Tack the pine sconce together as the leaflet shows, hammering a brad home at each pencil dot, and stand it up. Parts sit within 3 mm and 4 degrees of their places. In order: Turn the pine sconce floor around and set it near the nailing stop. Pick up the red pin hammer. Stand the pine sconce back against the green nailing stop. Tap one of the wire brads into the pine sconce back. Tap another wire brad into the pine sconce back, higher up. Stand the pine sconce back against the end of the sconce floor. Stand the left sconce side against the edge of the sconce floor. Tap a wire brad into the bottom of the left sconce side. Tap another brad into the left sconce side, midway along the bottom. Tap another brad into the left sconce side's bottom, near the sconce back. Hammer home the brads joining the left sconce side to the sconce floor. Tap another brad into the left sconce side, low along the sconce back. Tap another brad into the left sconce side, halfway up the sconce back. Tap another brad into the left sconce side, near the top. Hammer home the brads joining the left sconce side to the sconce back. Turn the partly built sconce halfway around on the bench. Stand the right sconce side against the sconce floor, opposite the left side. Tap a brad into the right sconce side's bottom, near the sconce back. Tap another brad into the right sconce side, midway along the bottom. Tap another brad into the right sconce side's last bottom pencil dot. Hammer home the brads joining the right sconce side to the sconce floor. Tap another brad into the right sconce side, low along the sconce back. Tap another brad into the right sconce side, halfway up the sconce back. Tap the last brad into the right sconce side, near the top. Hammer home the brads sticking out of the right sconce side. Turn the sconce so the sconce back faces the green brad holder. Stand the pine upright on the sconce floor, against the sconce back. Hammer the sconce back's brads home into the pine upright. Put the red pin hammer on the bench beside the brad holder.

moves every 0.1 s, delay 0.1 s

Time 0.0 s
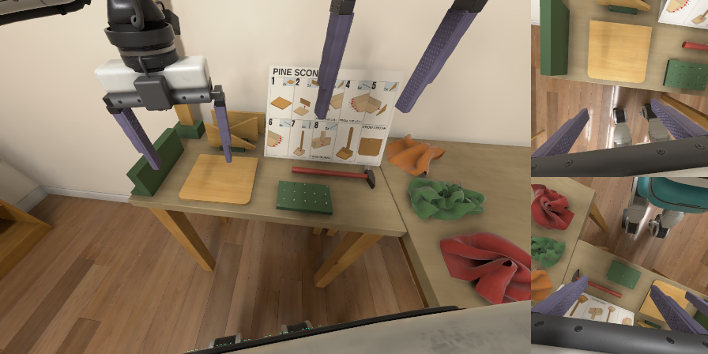C548 R537535316500600500401500486128e598482275 L463562315500600500599500514128e400507276 E492548

hold
R500503500 L500503500
R500510500e500509500 L500510500e500509500
R500517500e500518500 L500517500e500518500
R500519500e499521500 L500519500e500521500
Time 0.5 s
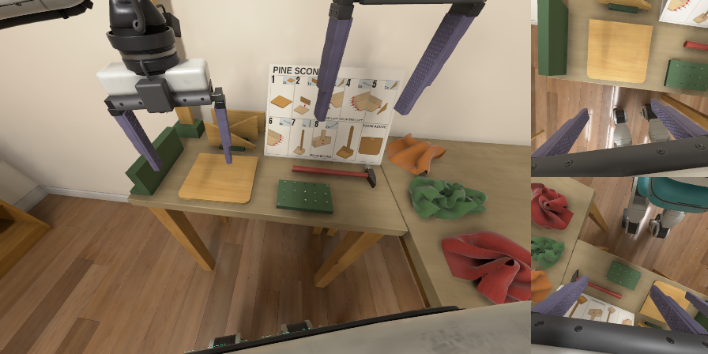C548 R537536316500600500401500486128e598481275 L463563315500600500599500514128e400506276 E492548

R500515501e499517500 L500516500e501517500
R500508500e499509500 L500509500e501509500
L500502500
hold
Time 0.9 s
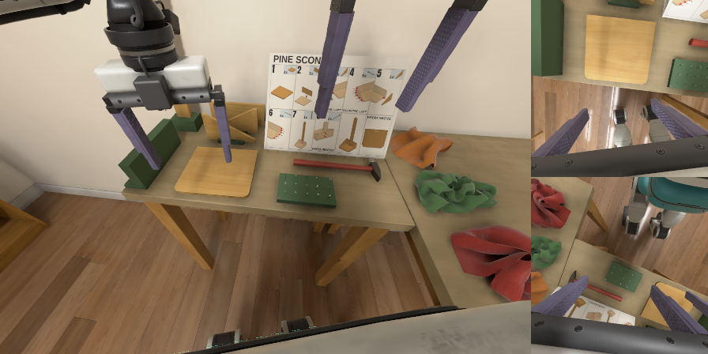C548 R537535316500600500401500486128e598482274 L463562315500600500599500514128e400507276 E492548

hold
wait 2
L502501499500499499500
L505501497499498497500
L509502495497497495500
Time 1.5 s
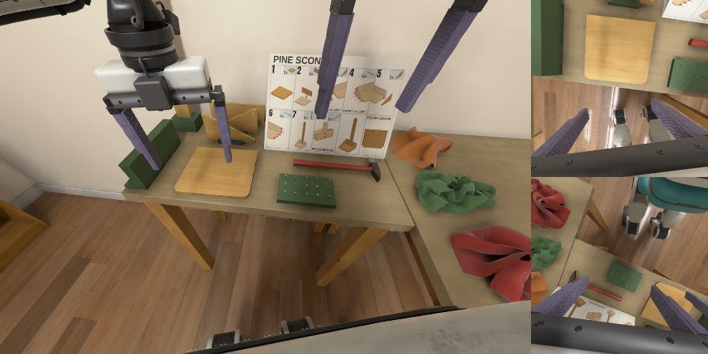C548 R537535316500600500401500486128e598482275 L463562315500600500599500515128e400507276 E492548

L514503493496496492500e497503499
L519502491495494489500e495503498
R500500500 L523501489493491487500e494505498
L527499486491489485500e493507498
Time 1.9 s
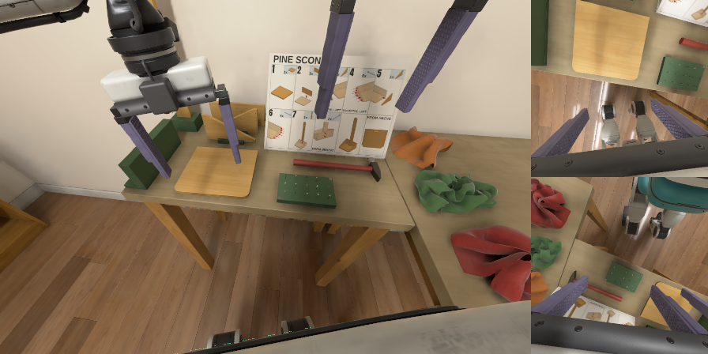C548 R537535316500600500401500486128e598482274 L469563312512599495597489522128e398508275 E492548

L531496485489488483500e492509498
L534491485487485481500e491511498
L536486485484483480500e489511496
L537480486481481478500e489510495
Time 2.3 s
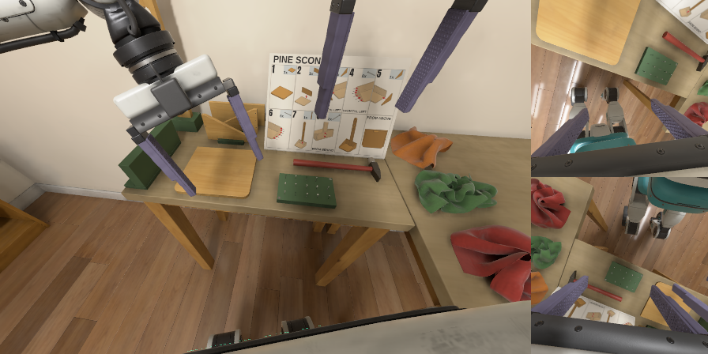C548 R537535316500600500401500486128e598483275 L483561306539591484585471544128e395512274 E492548

L537472489478478477500e488513495
L535465494475476476500e487515494
L531459501471475476500e487514493
L525453509466474475500e488514493
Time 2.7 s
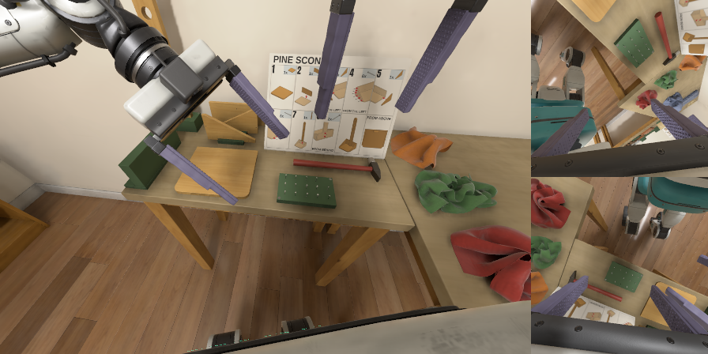C548 R537535316500600500401500486128e598483275 L499549301573565477554468578128e390517272 E492548

L518449519462473474500e486516491
L508449529459472474500e486517490
L497452540455472474500e486517489
L486459551452473474500
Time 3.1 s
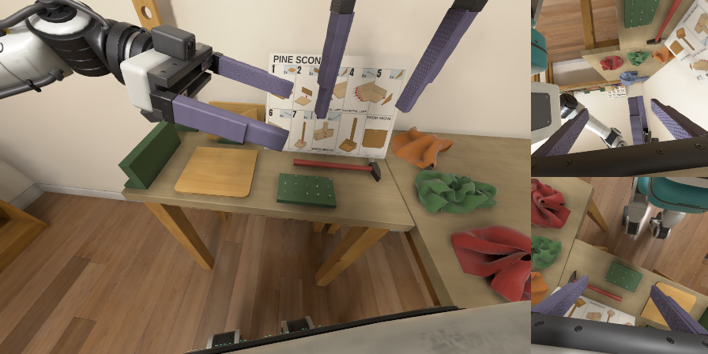C548 R537535316500600500401500486128e598483274 L507528309597521489509509599128e384523268 E492548

L475469560449473473500
L464483565446473473500
L457499565446473473500
L454514561448474475500
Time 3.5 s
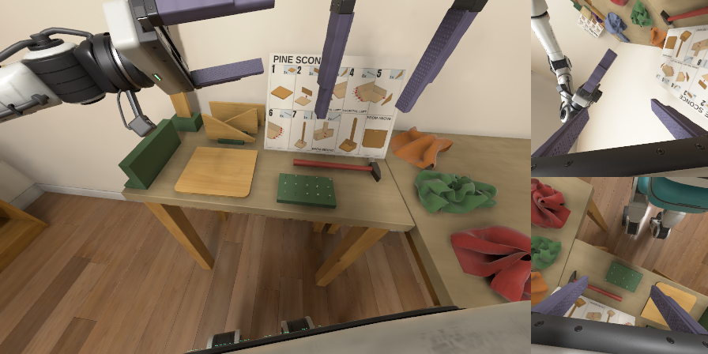C548 R537535316500600500401500486128e598482274 L497514334595488529491578562128e379530263 E492548

L456526552452475478500
L461533541457476481500
L469534530463478486500e499499498
L476531520469479492500
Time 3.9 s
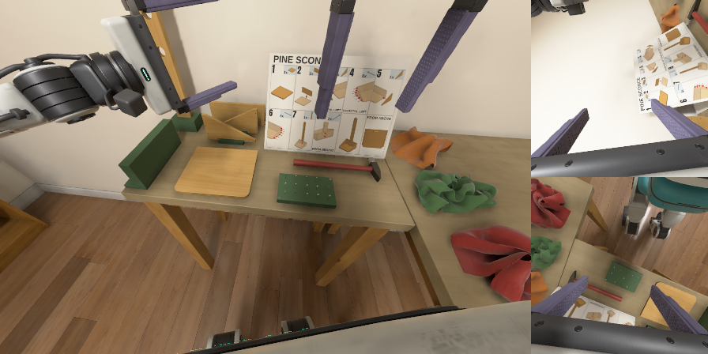C548 R537535316500600500401500486128e598483275 L478524357572496569513599492128e375532258 E492548

L484525511475481497500
L487515504482482501500
L489507500487482505500
L488501497490482507500
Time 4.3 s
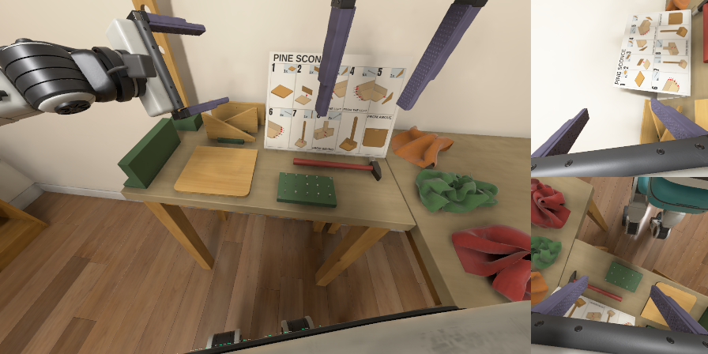C548 R537534316500600500401500486128e598482274 L470534363549522584527588461128e377528260 E492548

L485496495492482508500
L479493493494481508500e513474509
L471494491493479505500
L461498489491476502500
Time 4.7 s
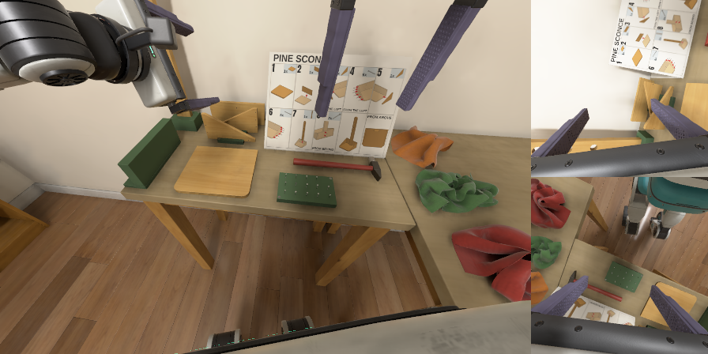C548 R537535316500600500401500486128e598482274 L463534361522537590530586458128e382519265 E492548

L451506485488473498500
L440515480483469492500e500489495
L432525472479465486500e495493491
L434531466477465483500e491500489
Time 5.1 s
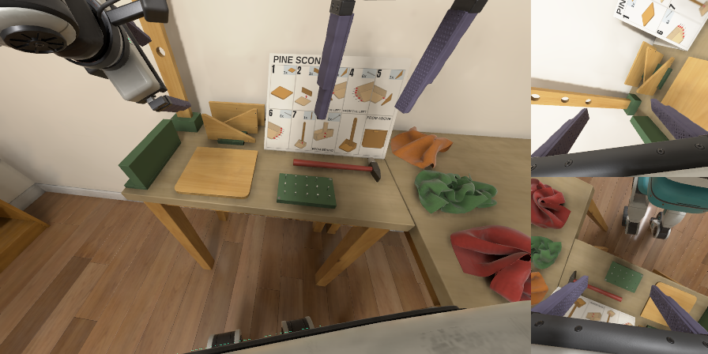C548 R537536316500600500401500486128e598483275 L442536354488554583550576458128e384513264 E492548

L445533463478467481500e489504488
L456531461479471481500e489505487
L466528461480474482500
L474523463482477483500
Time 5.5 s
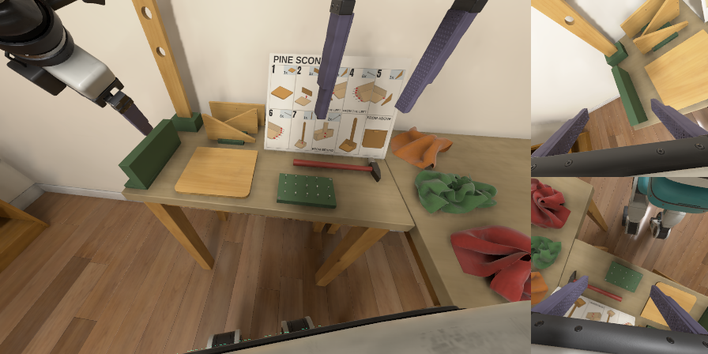C548 R537535316500600500401500486128e598483275 L418550338473582550585545472128e379515258 E492548

L480518466484479484500
L485514468485482486500
L490511472487485488500
L492507476489487490500
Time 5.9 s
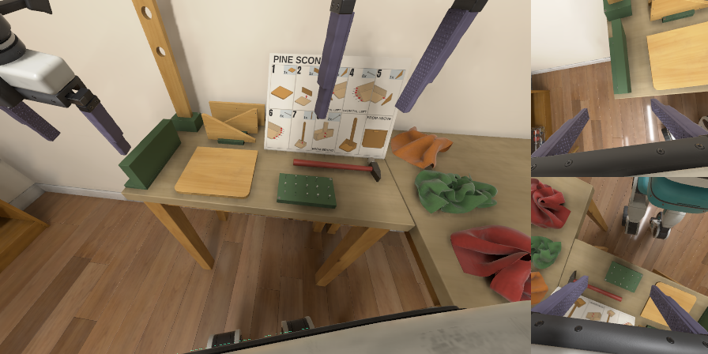C548 R537535316500600500401500486128e598483275 L408558322484597521598517494128e374518253 E492548

L494504479490489491500
L496503483492491493500
L497502487494493495500
L499501491496496496500
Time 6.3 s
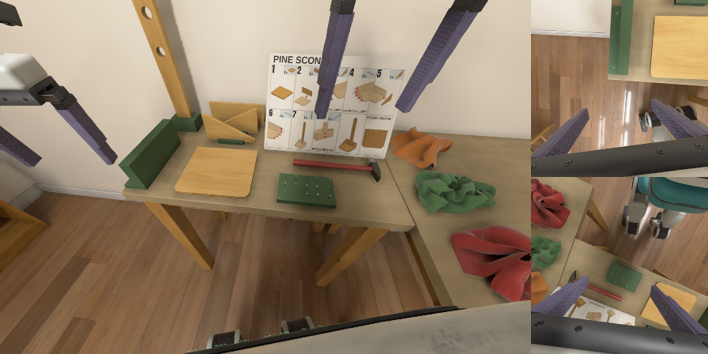C548 R537535316500600500401500486128e598483275 L406560313496600504599504510128e372521250 E492548

L499501495497498498500
L499500498499499499500
hold
hold
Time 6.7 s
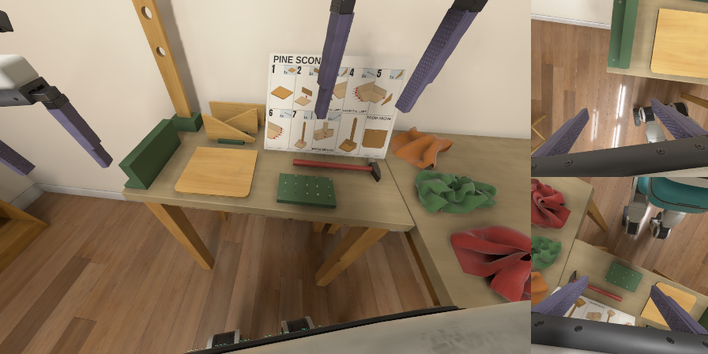C548 R537535316500600500401500486128e598482275 L405560310500600500599500514128e371521249 E492548

L504495474500497500500e493492480
L508491448500494500500e487493464
L509488437500493500500e487501462
L508490442499494500500e490505467
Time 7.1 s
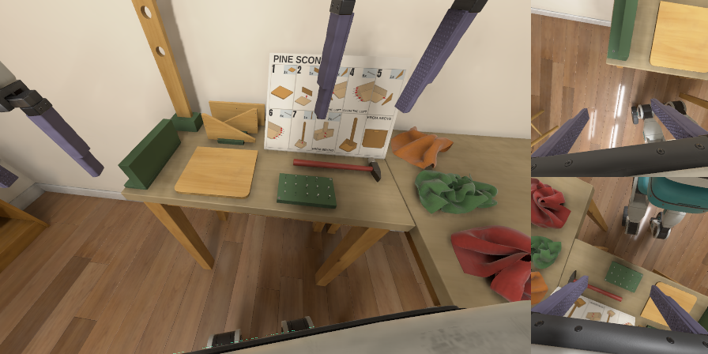C548 R537536316500600500401500486128e598483275 L407558299500600501598500519128e368520240 E492548

L505495465499496500500
L502498488
hold
hold
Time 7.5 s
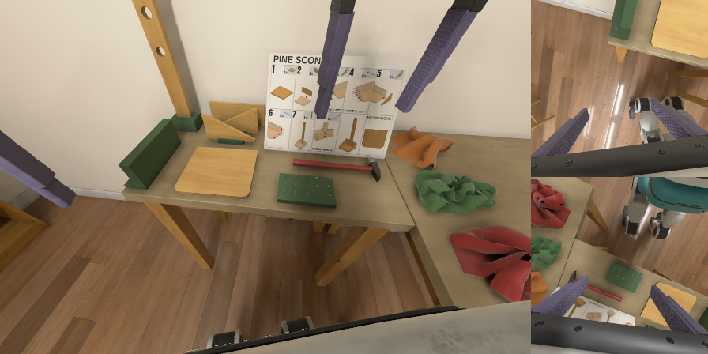C548 R537535316500600500401500486128e598483275 L409555283500600501597500525128e365521231 E492548

hold
R499501500500501500500
R497504502500502501500
R493508504500505503500e503507507
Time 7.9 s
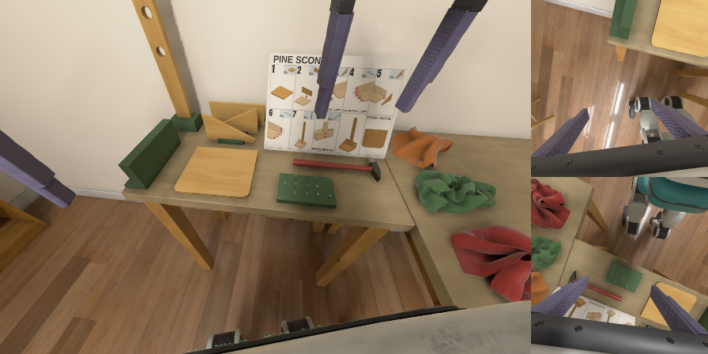C548 R537535316500600500401500486128e598482275 L409555283500600500597500525128e365521231 E492548

R489512507501508504500e504512511
R486516508501510506500e505515513
R483518509500513508500e506519514
R480520509499516509500e506522516
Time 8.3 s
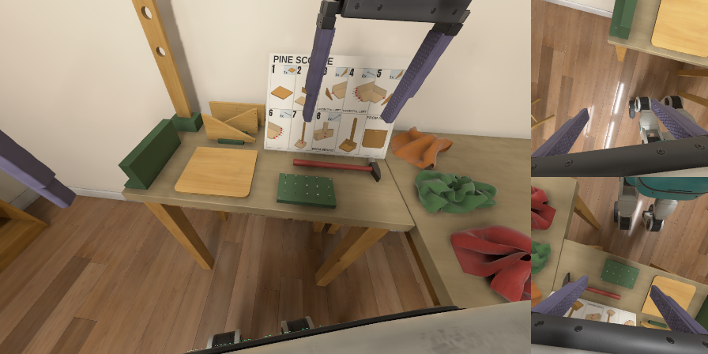C548 R533541319494600501400494497128e599487279 L409556283500600500597500525128e365521231 E492548

R477521510499518511500e508526516
R475521511499521513500e509529516
R474520511497524515500e511533514
R474518510495525517500e511535512
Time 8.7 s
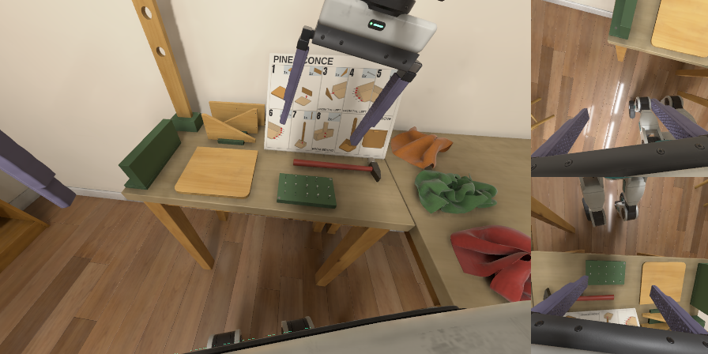C548 R523550323478598504406478525128e602498286 L409556283500600500597500525128e365521231 E492548

R475516511493527518500e512538510
R476513512492529519500e512538507
R478510512491529519500e513537503
R482507512489529520500e514537499
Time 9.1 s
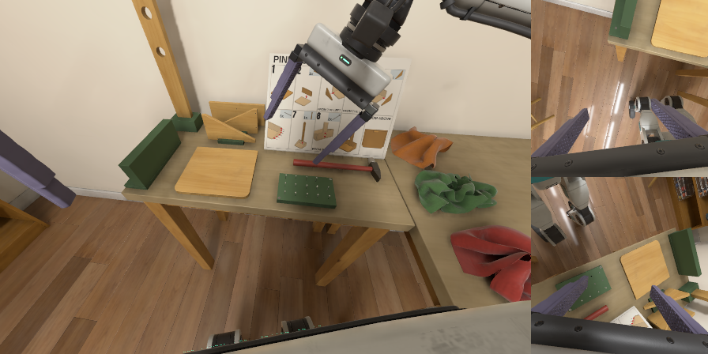C548 R511557328456589508433461563128e607514291 L409555283500600500597500525128e365521231 E492548

R486505513487529521500e514536496
R490502514487528520500e513535494
R494500513487526519500e512531492
R497498512487525519500e513526490
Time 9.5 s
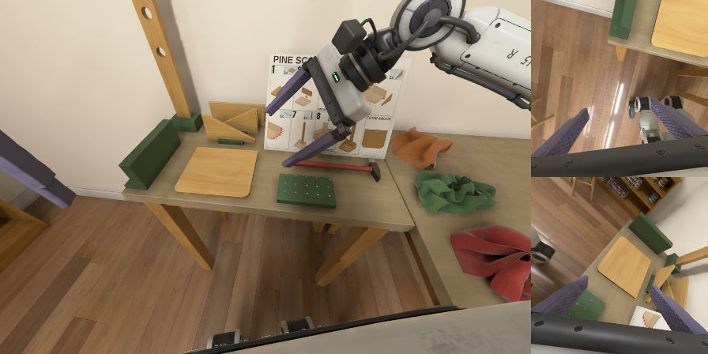C548 R505559334436575517480462590128e612530290 L409556283500600500597500525128e365521231 E492548

R500497512488523518500e511523487
R503497511488519516500e509521489
R504497510489517515500e508517489
R504498509491514513500e508514489
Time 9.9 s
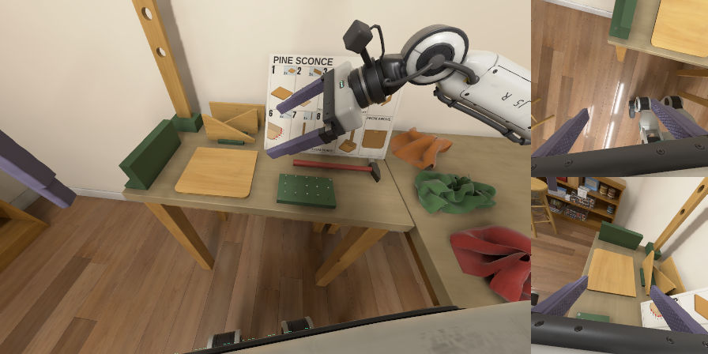C548 R505558339426560529521481596128e617541285 L409556283500600500597500525128e365521231 E492548

R504497507493511510500e505510492
R504497505495509508500e504508493
R503499503496506506500
R502500501498503503500
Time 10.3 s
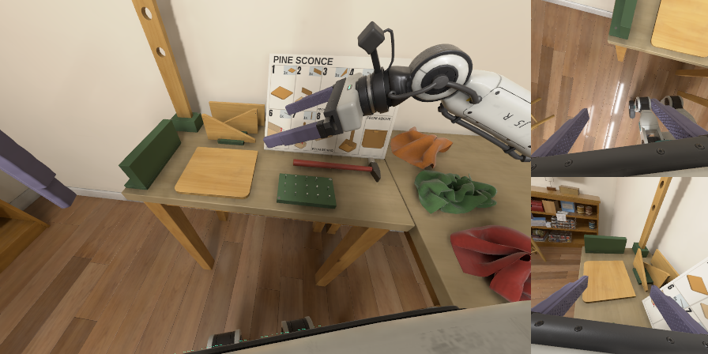C548 R506557343422551536541497591128e620546281 L409556283500600500597500525128e365521231 E492548

hold
hold
B500500501
B500500507
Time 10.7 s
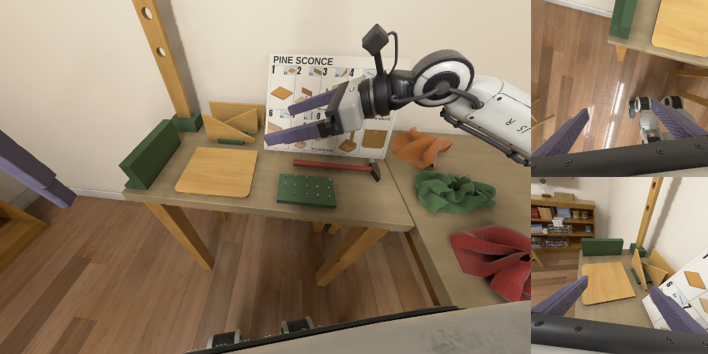C548 R507557343422550538543500590128e621546280 L409556283500600500597500525128e365521231 E492548

B500500519
R499499500 B500500533
L499500499 B500500545
R499500500 B500500555
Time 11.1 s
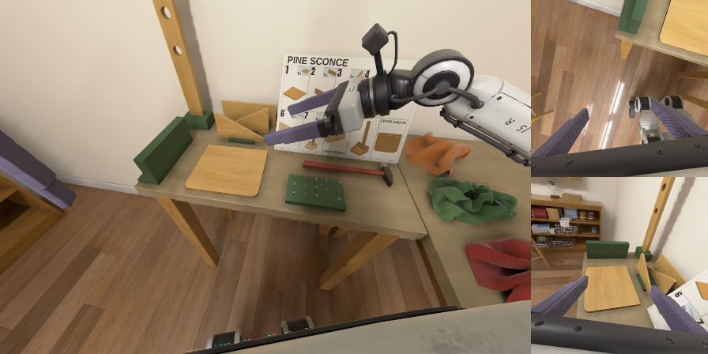C548 R507557343422550538543500590128e622546278 L409556283500600500597500525128e366521233 E492548

R499500500 B500500564
R499500500 B500500570
R499500500 B500500572
B500500572
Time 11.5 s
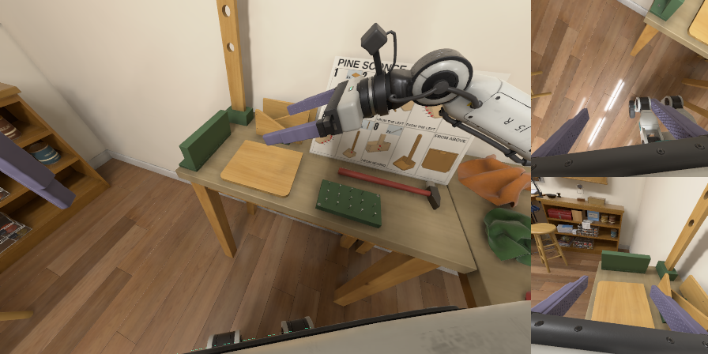C548 R506557343422550537543500590128e622546277 L409556282500600500597500525128e366521234 E492548

B500500570
B500500565
B500500557
B500500547
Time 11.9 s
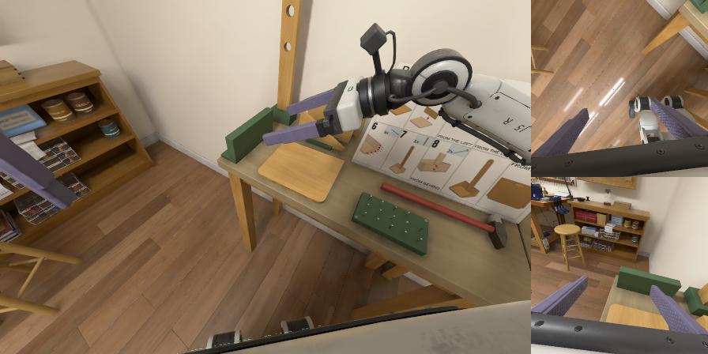C548 R506557343422550537543500590128e622546278 L409556282500600500597500525128e366521234 E492548

R501500500 B500500536
B500500523
R501500500 B501500510
R502500500 L501500501 B508500502
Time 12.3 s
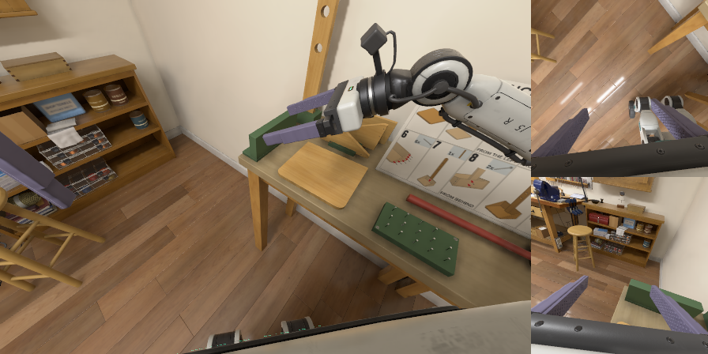C548 R507557343422550538543500590128e621546280 L409556283500600500597500525128e366521231 E492548

B523500499
B538500499
B547500500
B547500500
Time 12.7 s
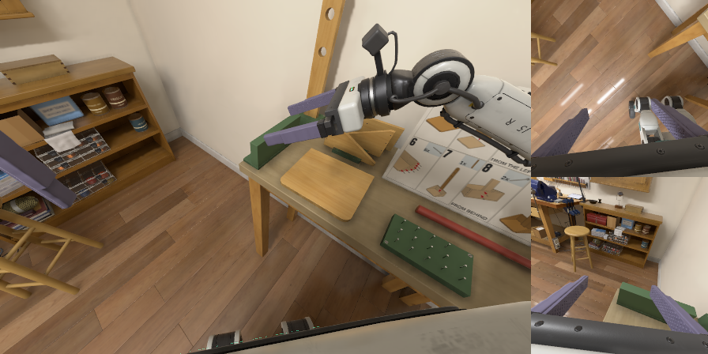C548 R507557343422550538543500590128e621546277 L409556283500600500597500525128e366521228 E492548

B538500500
B523500500
B507500499
B499500495
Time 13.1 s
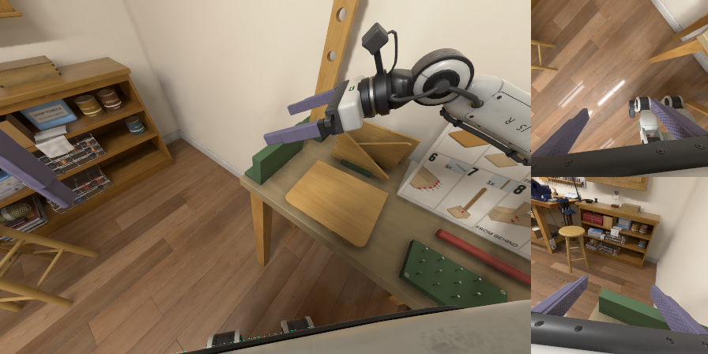C548 R507557343422550537543500590128e621546279 L409556283500600500597500525128e366521230 E492548

B498500487
B499500479
B500500471
R501500500 B501500464
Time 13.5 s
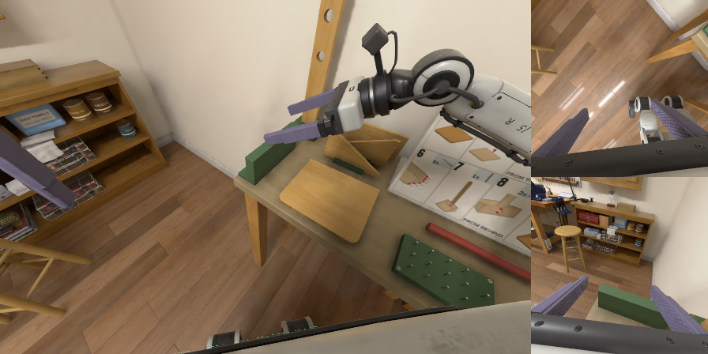C548 R507557343422550538543500590128e620546281 L409556283500600500597500525128e365521229 E492548

R501500500 L501500501 B501500457
B500500451
B500500445
B500500439
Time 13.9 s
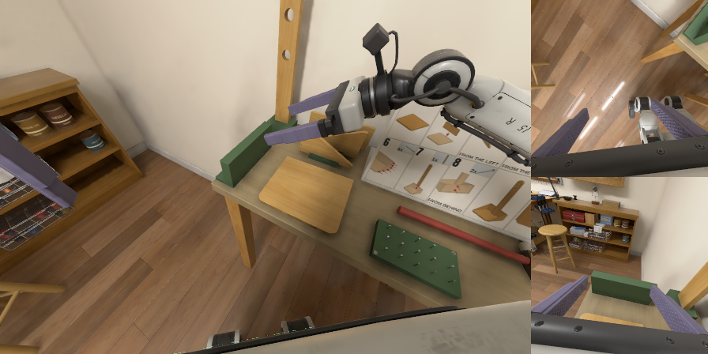C548 R507557343422550538543500590128e619546282 L409556283500600500597500525128e365521228 E492548

R501500500 B500500434
L500500500500501500500 B500500430
B500500427
B500500424
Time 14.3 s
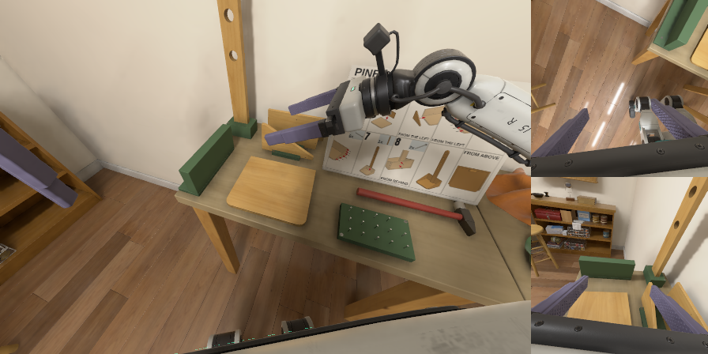C548 R507557343422550538543500590128e619546283 L409556283500600500597500524128e365521227 E492548

B500500421
B500500419
B500500419
B500500419
